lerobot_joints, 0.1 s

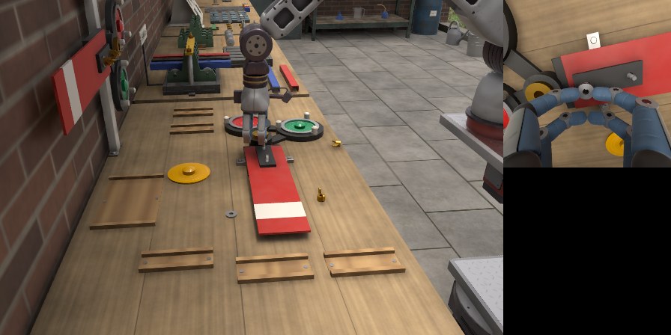R joints 2 46 86 0 47 -82, 923 -20 49, 1 0 -100, 17 99 0, 16, tips 18 -17 132, 18 15 132, -18 8 129, -18 -9 129. Torso joints 404. Base. Camera 1018 1017 522, -7 -88 -47, -100 9 -1
{"j1.pos": 1.9, "j2.pos": 46.4, "j3.pos": 86.4, "j4.pos": 0.3, "j5.pos": 46.8, "j6.pos": -82.1, "grip.pos": 12, "thumb_x.pos": 18.4, "thumb_y.pos": -17.1, "thumb_z.pos": 131.8, "index_x.pos": 18.4, "index_y.pos": 14.6, "index_z.pos": 131.9, "middle_x.pos": -18.4, "middle_y.pos": 8.1, "middle_z.pos": 129.0, "ring_x.pos": -18.4, "ring_y.pos": -8.6, "ring_z.pos": 129.3, "t1.pos": 403.8, "forward.pos": 0.0, "left.pos": 0.0, "turn_left.pos": 0.0}

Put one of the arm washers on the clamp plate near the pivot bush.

{"j1.pos": 1.8, "j2.pos": 46.7, "j3.pos": 86.7, "j4.pos": 0.3, "j5.pos": 46.3, "j6.pos": -82.1, "grip.pos": 1, "thumb_x.pos": 18.4, "thumb_y.pos": -13.0, "thumb_z.pos": 129.8, "index_x.pos": 18.4, "index_y.pos": 8.6, "index_z.pos": 129.5, "middle_x.pos": -18.4, "middle_y.pos": 7.8, "middle_z.pos": 129.2, "ring_x.pos": -18.4, "ring_y.pos": -8.9, "ring_z.pos": 129.4, "t1.pos": 403.8, "forward.pos": 0.2, "left.pos": 0.0, "turn_left.pos": 0.0}
